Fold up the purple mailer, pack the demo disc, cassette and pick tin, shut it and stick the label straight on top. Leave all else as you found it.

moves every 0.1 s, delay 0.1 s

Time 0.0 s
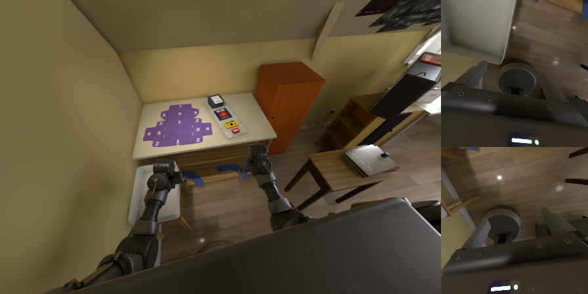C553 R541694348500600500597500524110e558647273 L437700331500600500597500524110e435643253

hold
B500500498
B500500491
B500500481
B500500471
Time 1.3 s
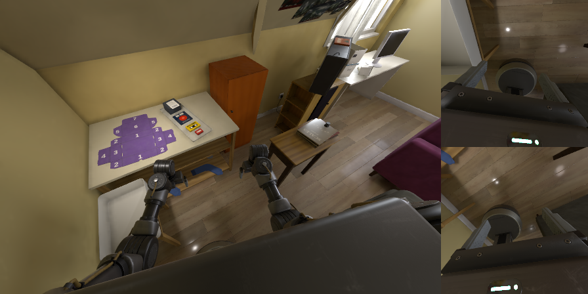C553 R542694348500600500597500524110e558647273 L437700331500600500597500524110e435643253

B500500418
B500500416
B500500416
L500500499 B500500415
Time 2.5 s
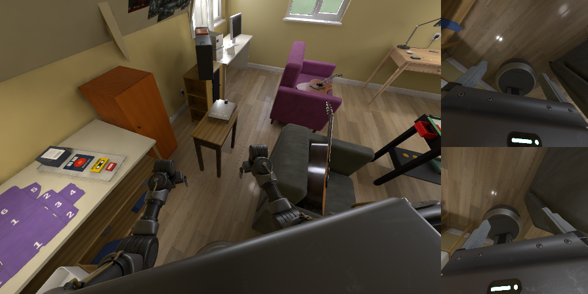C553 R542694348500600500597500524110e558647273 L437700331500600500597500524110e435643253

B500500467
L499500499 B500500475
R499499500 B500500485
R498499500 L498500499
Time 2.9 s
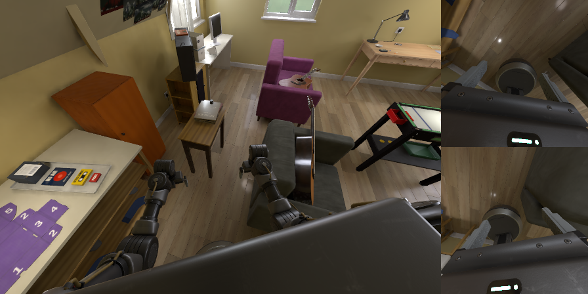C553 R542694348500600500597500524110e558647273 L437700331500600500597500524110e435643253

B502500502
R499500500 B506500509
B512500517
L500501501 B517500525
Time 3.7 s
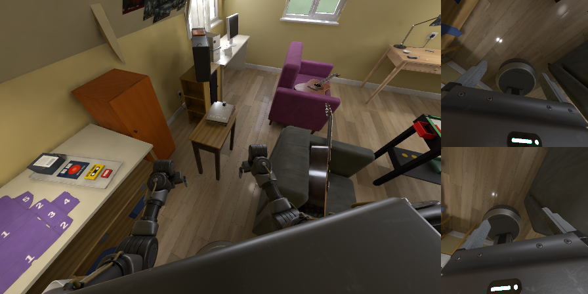C553 R541694348500600500597500524110e559647271 L436700330500600500597500524110e436643252

B537502554
L499501501 B542502561
L498501501 B545503565
B548503568
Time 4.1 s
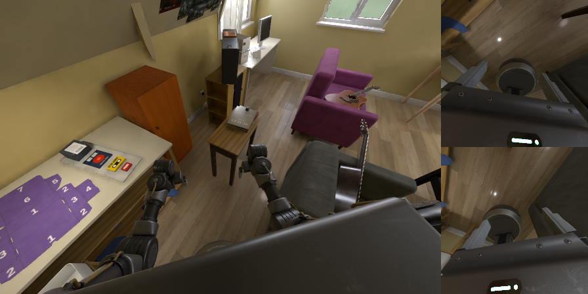C553 R541694348500600500597500524110e560646269 L436700330500600500597500524110e436643252

B551504574
R499499500 L499500499 B553504576
B555504579
B557504580
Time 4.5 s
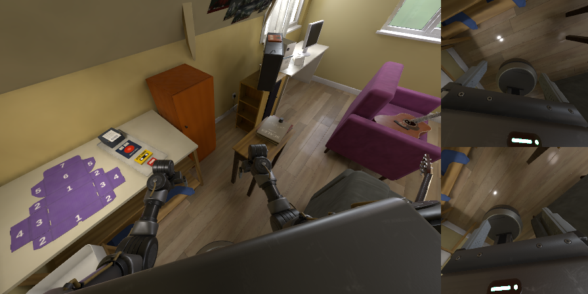C553 R541694348500600500597500524110e558646273 L436700330500600500597500524110e435643252

R499500500 B559505585
B559505587
B560505586
B560505586
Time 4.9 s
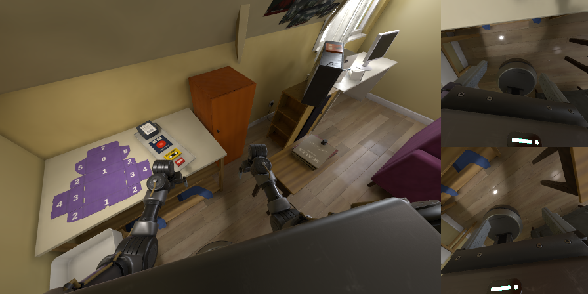C553 R541694348500600500597500524110e558646273 L436700330500600500597500524110e435643252

B560505587
B560505587
B559505584
B557505581
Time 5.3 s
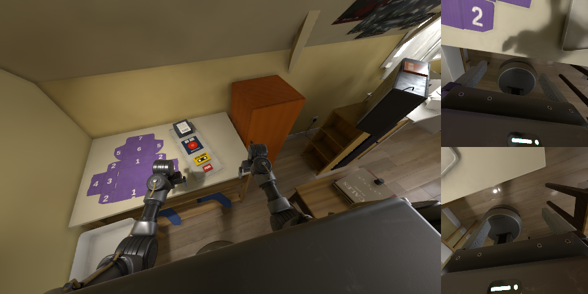C553 R541694348500600500597500524110e558646273 L436700330500600500597500524110e435643252

B556505579
B553505575
B551504573
B548504568
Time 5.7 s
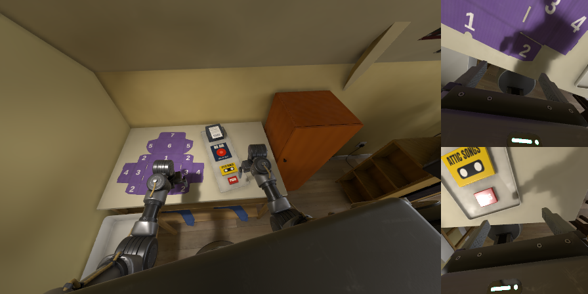C553 R541694348500600500597500524110e558646273 L436700330500600500597500524110e435643252

B546504565
B542504560
B539503553
R501499498 B535503547
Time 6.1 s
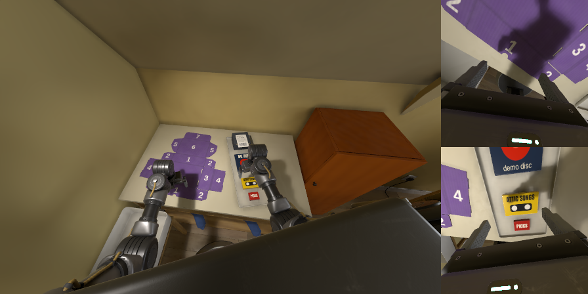C553 R541694348500600500597500524110e560646270 L436700330500600500597500524110e437643251

L501499499 B531502541
B526502534
B522502527
B517501521
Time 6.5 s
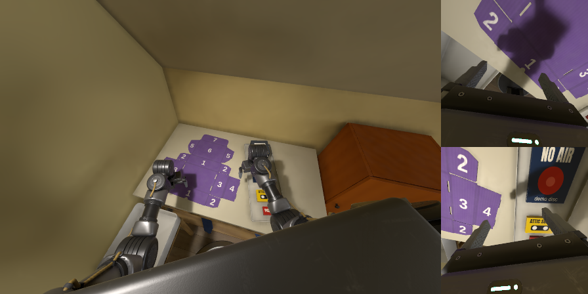C553 R541694348500600500597500524110e558646273 L436700330500600500597500524110e435643252

R501499499 L501499499 B513501515
L502500500 B508501510
hold
hold
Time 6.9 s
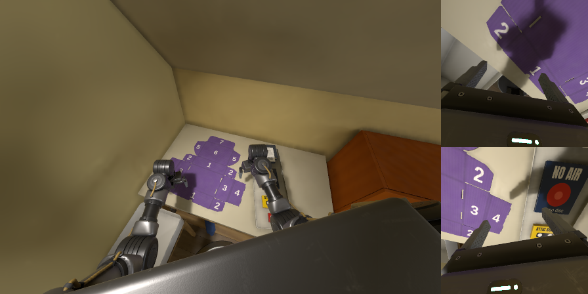C553 R541694348500600500597500524110e558646273 L437700330500600500597500524110e436643252

hold
L500499499
R500500500
hold
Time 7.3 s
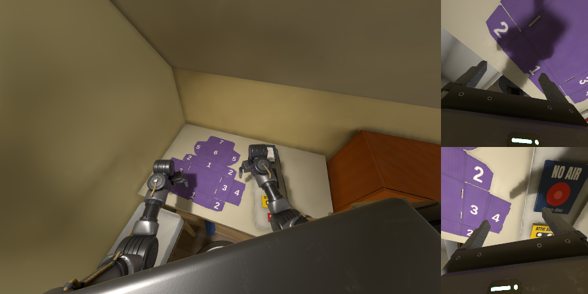C553 R541694348500600500597500524110e558647273 L437700331500600500597500524110e435643253

hold
hold
hold
R499497500507505495500 L487490492502501509500 B500500500
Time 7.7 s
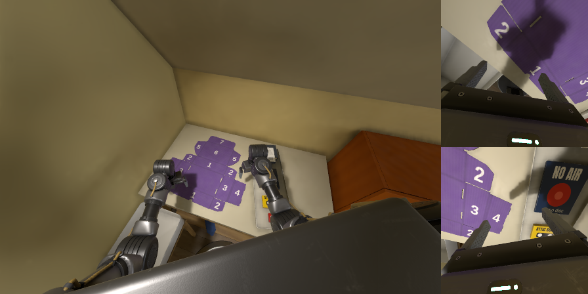C553 R541694348500600500597500524110e558647273 L437700330500600500597500524110e435643253

R497495500514511490500 L473481485503502518500
R495492498521516486500 L462472477505503526500
R494491496523518485500e564485523 L459469475506503529500
R494491496523518485500e558475542 L458469473507502529500
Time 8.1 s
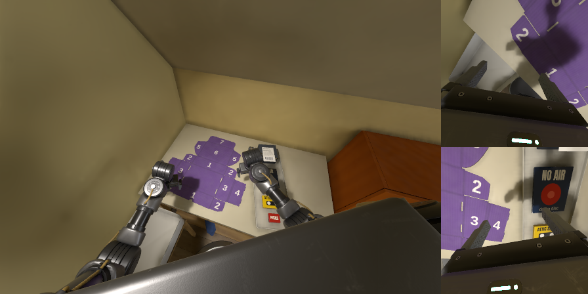C553 R540691348519596522598480504110e577644276 L424690323470595506593528522110e414643247

R496492496523518485500e539469555 L459471473508500529500
R495492495524519485500e515468559 L464478474513496525500
R493491492525521485500 L471488474520490520500
R483495484523519491460 L480499474527485512500
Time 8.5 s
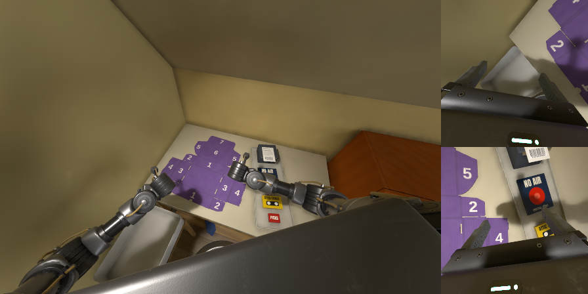C553 R538688345545579542589465471110e585633297 L411682312440577519578553533110e388631248

R469504473516513502460 L488508475531483506500
R457514463507506514460 L495515487529486498500
R452521459501500521460 L501522505525492491500
R452524458498497524464 L505524526515501485460
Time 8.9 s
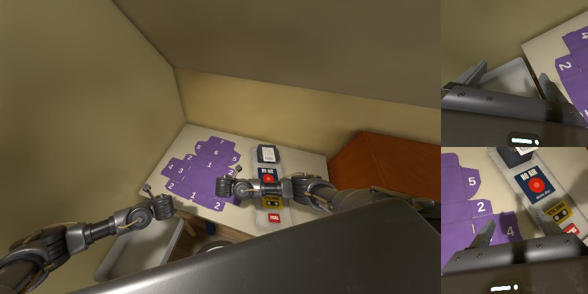C553 R524692333541578548588480456072e577633300 L408687307434567535569535564110e380622255

R452524460497496525500 L509523544503512482460
R454521463497496523500 L511519553494519481460
R461517468497496520500 L511517553491521482460e517527472
R468514473498497516500 L510516551491522482465e525526484
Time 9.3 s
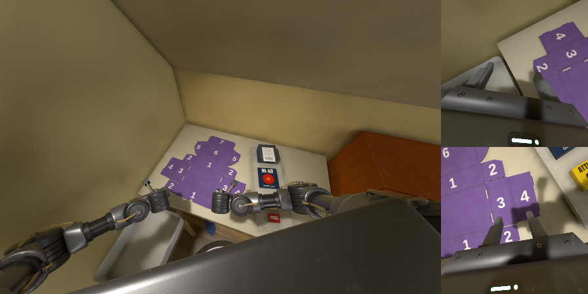C553 R506701318514588546592506461050e575637294 L412695325459580543586517549070e382627249

R481508484499498510500 L510516553490523481500e529516507
R493504494 L511517554489524481500
L511516550490522482500
L511513541491518484500
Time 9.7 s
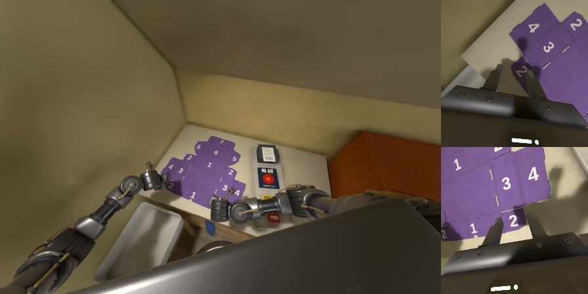C553 R501703314505589546592514462050e574638293 L415702346493592539598499519050e393630258

L507506523495511490500
R500499499
L500500500500501499500
hold
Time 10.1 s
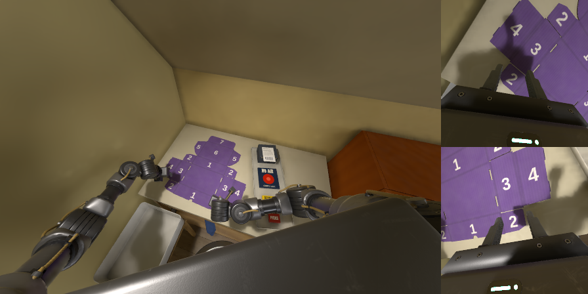C553 R501703314505589546592514462050e574638293 L417704352505594535599491510050e396626266

hold
L500500500
hold
hold
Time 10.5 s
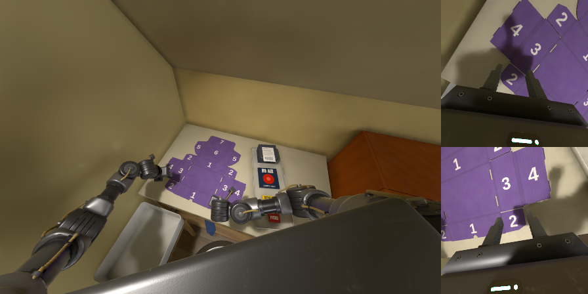C553 R501703314505589546592514462050e574638293 L417704352505594535599491510050e396626266

R499515499494499501500 L499514499498500499500
R499529500489498502500 L498528499496500499500
R501537499487498503500 L498536499495500499500
R501533500490499503500 L499532500496500499500
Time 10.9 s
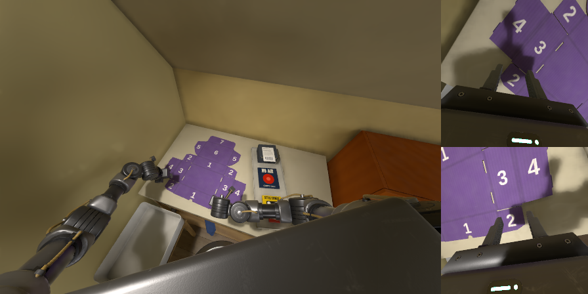C553 R501711314503594535592511463050e574644279 L417712352506595531599490510050e400626270

R502526499493499502500 L500524500497500499500
R500518499 L500516500
R499513500 L500511499
R499510500 L500510498
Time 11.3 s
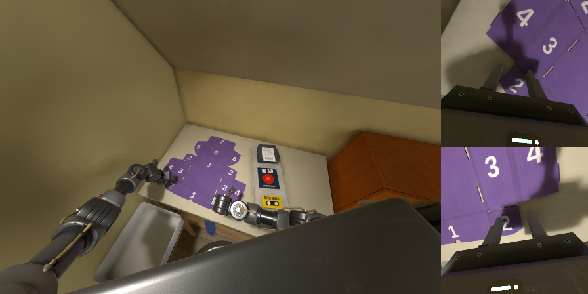C553 R501720314501596529592511463050e571646273 L417720351507596529599489511050e406625275

R500506501 L500506499
R501503500 L500503500
hold
hold
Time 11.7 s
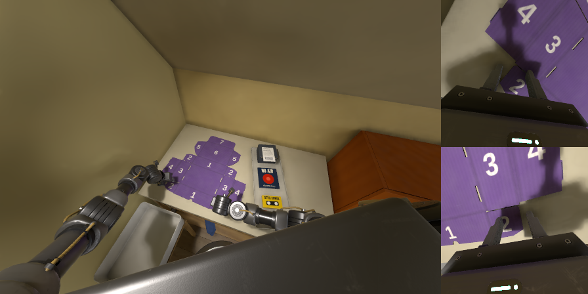C553 R501721314501596530592511463050e570646273 L416721352507596529599490511050e407625276

R498502501 L503501499
R495501502 L506501498
R492501504 L509500497
R491500504 L509500495
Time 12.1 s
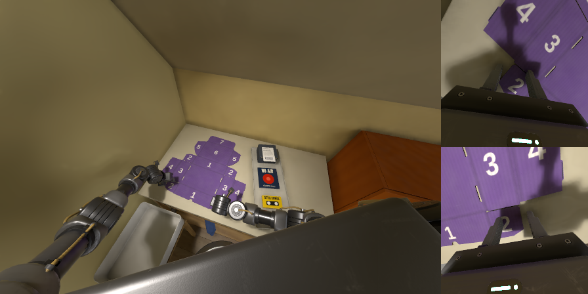C553 R500721315502596529592510463052e569646273 L418721351507596529599490511050e406626274

R500500503500496501500 L509499486500499499500
R511500501500492501500 L508500475500498499500
R519500501500489501500 L511500466500497499500
R520500500501488501500 L513500464500497500500
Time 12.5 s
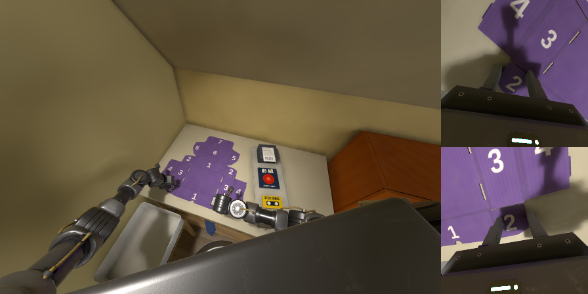C553 R503721315499596529595510471051e573646272 L421721343506596529599490513051e403631264

R520500501501489501500 L515500465500497500500e488513467
R518500502501489501500e523495501 L515500467500497499500
R517500503500488500500e521495501 L515500467499497499500
R516500503500488500500 L515501467499497499500
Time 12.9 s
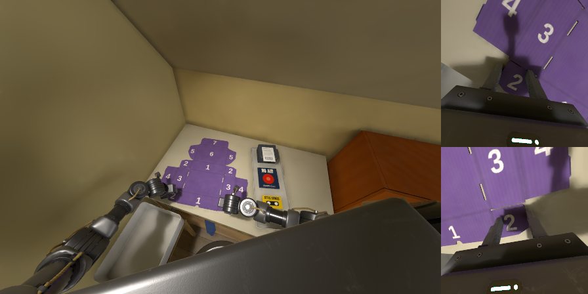C553 R510721315495596529598510485051e582644272 L425721330504596529598490517051e398635252

R517500503500488501500 L517500467500497499500
R516500503500489501500 L518500467500497499500
R515500504500489501500 L519500467500497499500
R514500504500489501500 L519500469500497499500
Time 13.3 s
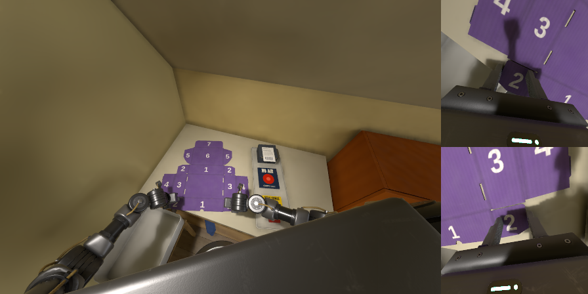C553 R517721316491596527600510500051e588643272 L431721318503596529597490521051e397639241

R513500505500488501500 L520500470500497499500
R513500505500488501500 L521500470500497499500
R513500506500488501500 L523500469500497499500
R512500506500488501500 L523500470500497499500
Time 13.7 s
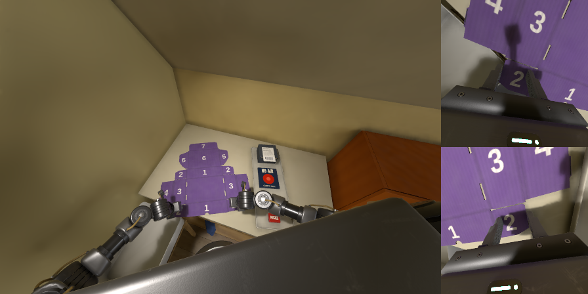C553 R522721318486596525598510515051e594641273 L438721306502596529596490525051e397641231

R511500506500488501500e513492511 L523500472500497499500e500503483
R510500505500489501500 L522500474500497499500
R506500504500493501500 L516500483
R503500502 L508499492
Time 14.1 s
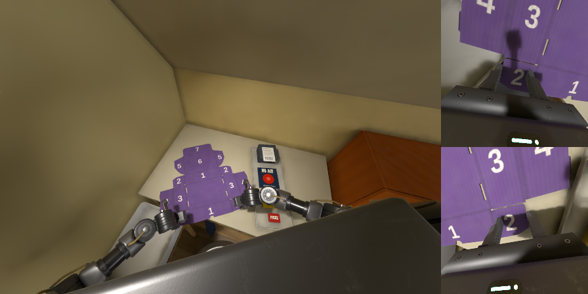C553 R527721320483596524595510528051e598638276 L445721296501596529595490529051e397642225

R503497502 L500497499
R504493503 L496493499
R499482508500500499500 L497482499501504501500
R488474512499500498540 L501473499501509503540
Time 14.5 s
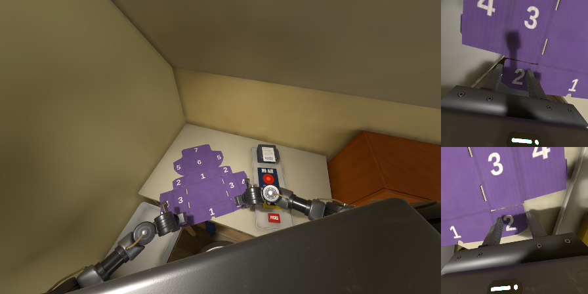C553 R527718321483596523595510529050e599637276 L444718295502596529596490527050e396641223

R470479523499500496540 L509477500502517506500
R456493531498500495540 L515488501503524509500
R448502537498500494540 L518497502504529510500
R448504538498499494527 L518499502504531510500
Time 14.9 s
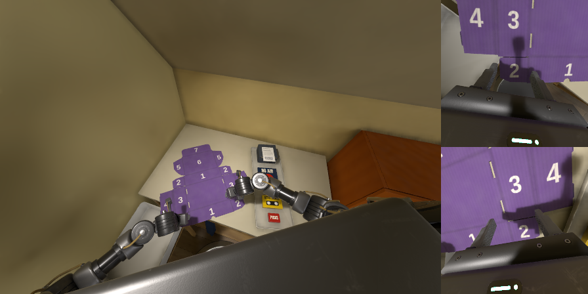C553 R513713332488597522596505528094e581640286 L449712295501594533600500499084e393639229

R455505532499499495500 L519499501503531510500e493490532
R465508524499500496500 L520499500503530510500
R480513515 L520498500504530510500
R490517508500500499500 L520499500504530510500
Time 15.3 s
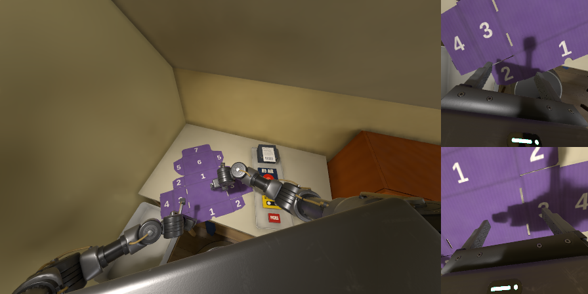C553 R498717342494598520596500529110e562638295 L457711296502593537590514459090e391636241

R498520502 L520499501504530510500
R499519500 L521499501503530510500
R501512500 L520499500503529511500e508491532
R501510500 L520499500503529511500
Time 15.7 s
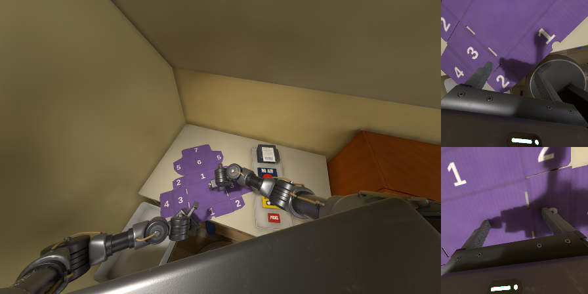C552 R497721344494598520596500529110e559637298 L464711297505592540564528429090e393632254

L518500503503528510500
L515500503502524508500
L509500502501515505500
hold
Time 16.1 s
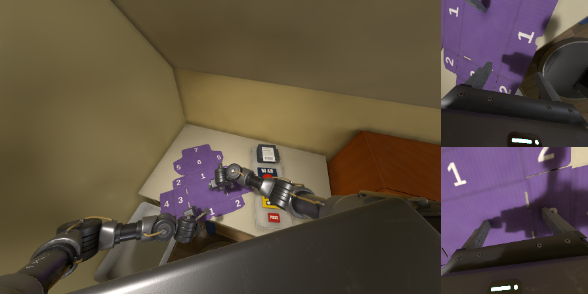C552 R497721343494598520596500529110e559637297 L470710297507591542535537414090e396629263

hold
hold
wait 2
L499501503
hold
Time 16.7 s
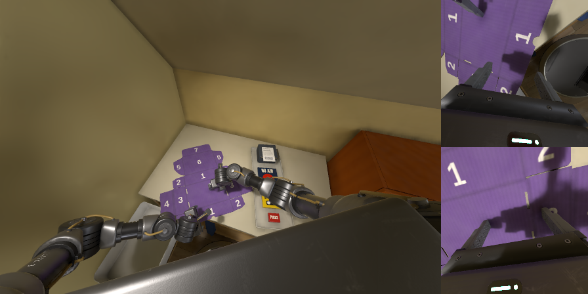C552 R497721344494598520596500529110e559637298 L470710297507591541534537413090e396629263

hold
hold
L499515504
L498529505
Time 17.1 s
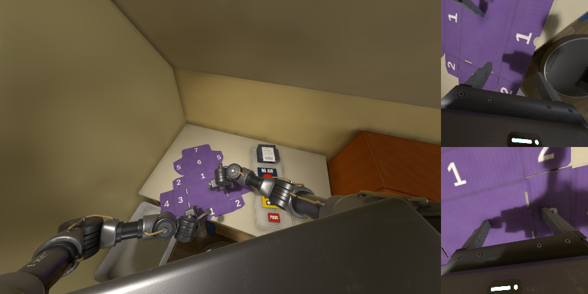C552 R497721344494598520596500529110e559637298 L470712297507591541534537414090e397629263

L497534508
L496526510
L495515514
L495505516e502497506
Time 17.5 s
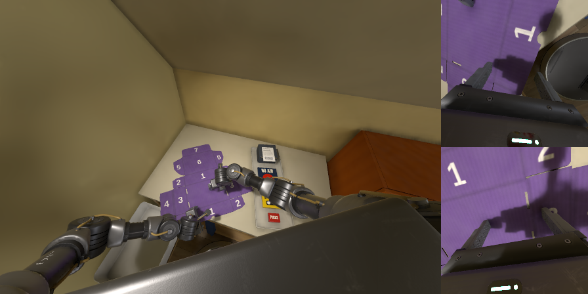C552 R497721343494598520596500529110e559637297 L469722300507591541534537413090e401631264

L496493515e497494507
L499484512
L504477510
L508474512
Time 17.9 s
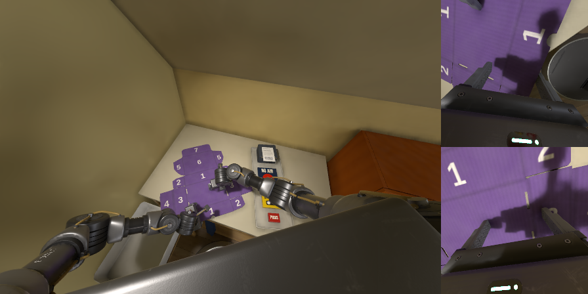C552 R497721344494598520596500529110e559637298 L469717304507591541534536413091e399629266

L511473516501499499500
L512474520
L509475526
L505479531
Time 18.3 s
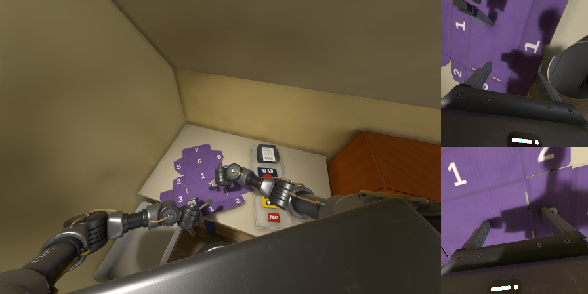C552 R497721344494598521596500528110e559637298 L472708309508591541534536413091e400629267

L497484536499499499500e505494512
L492489539497500499500e505491516
L489497541495500498500
L490506539493501498500
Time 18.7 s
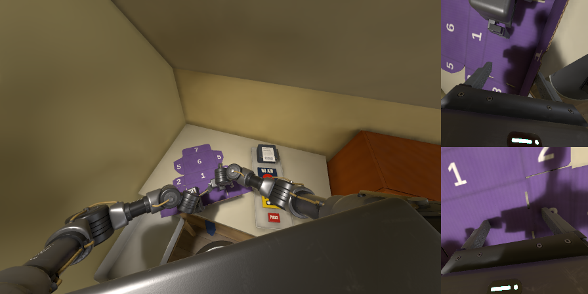C552 R497721344494598521596500528110e559637298 L470704322510592537533532411090e402626272

L490515537492501497500
L491522533492501498500
L492528528494501498500
L494530521496501499500
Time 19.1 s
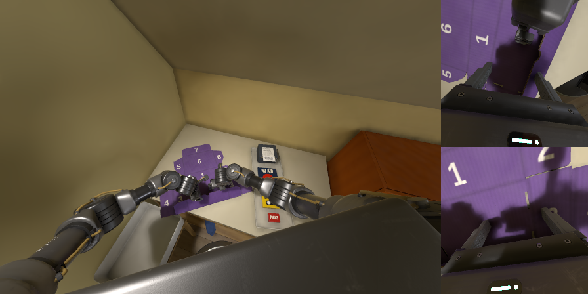C552 R497721344494598521596500528110e559637297 L467710333514596526533520408090e409623279

L496523513
L496517509
L496503501506498502500
L497489491510498503500
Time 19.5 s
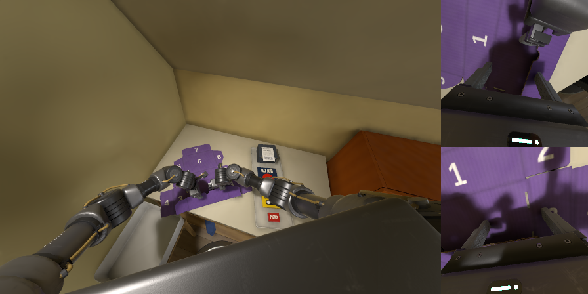C552 R497721344494598521596500528110e558637298 L466712335515596522533516407090e411623281

L499481481509498503500
L503479473506499502500e479504485
L506484469e485504487
L506486468
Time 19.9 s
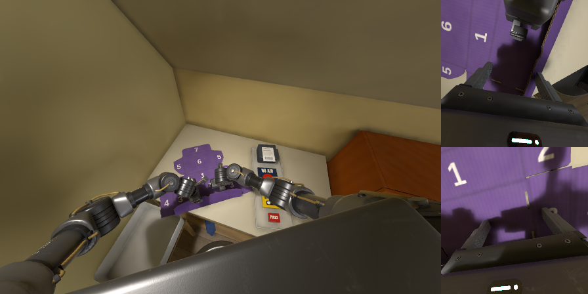C552 R497721344494598521596500528110e559637298 L468705325512595530534525409090e403625275

L501482471499501500500
L494478473498500500460
L489484473496495498460
L485495469494490496460
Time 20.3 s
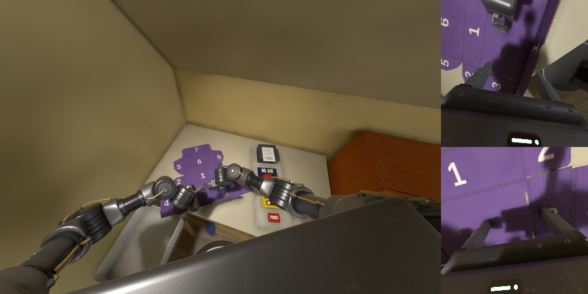C552 R497721344494598521596500528110e559637297 L466697312513595528537522410070e398626269

L481502462492485494460
L479504458492483494460
L480504459492483494460
L483504466493486495466
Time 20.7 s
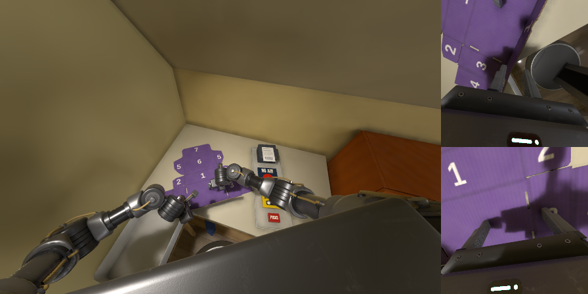C552 R497721344494598521596500528110e559637297 L460698297515596522555511417020e391629257

L489502480495491497500
hold
hold
hold
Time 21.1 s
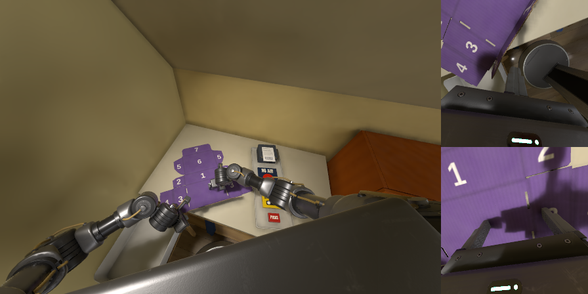C552 R497721344494598521596500528110e559637297 L457698292516597520562506422000e388630253

hold
L500517502e500502495
L500534503e501505489
L499547503
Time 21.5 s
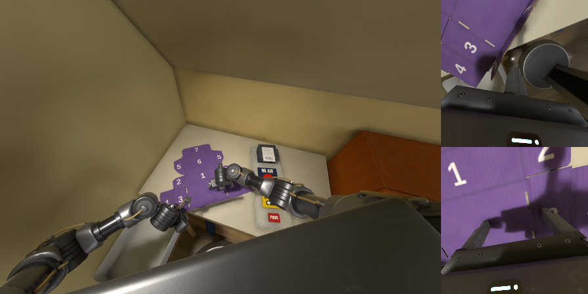C552 R497721344494598521596500528110e559637297 L457704292516597519562505422000e388631251

L496547504500499500500
L484536504499491498500
L470521508498481496500
L462509516496473494500
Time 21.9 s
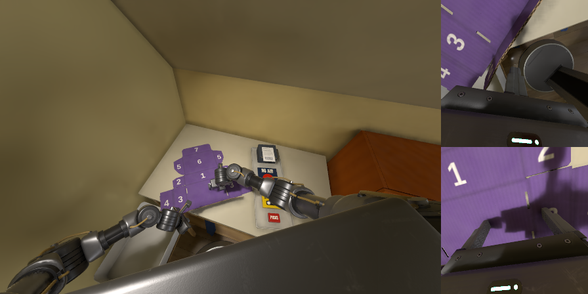C552 R497721344494598521596500528110e558637297 L451718293516597519571503429000e387632246

L465504525495471494500
L474501535493470494500
L485501540491470494500
L498500543489470493500e524501532
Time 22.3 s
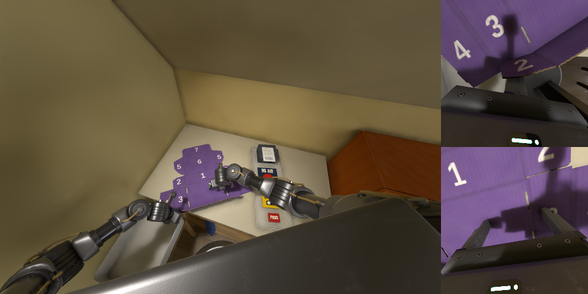C552 R497721344494598521596500528110e559637297 L441719305516597517592491462000e388632248

L510500542489470493500
L521500537489470495500
L530501529488471496500
L538500519488473496500
